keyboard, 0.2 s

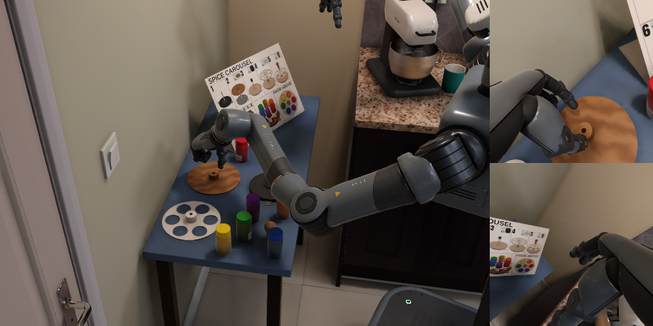R 236 636 1573, 0 100 0, -17 0 99, 96, tips 17 -13 122, 29 106 123, 6 107 125, -18 107 121. L -105 997 1380, 9 99 14, 86 0 -50, 25, tips 17 -18 124, 26 -75 125, 6 -44 75, -13 -40 67. Camera 1059, -1 59 81, 100 1 0

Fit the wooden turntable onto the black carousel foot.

L> f12 s2
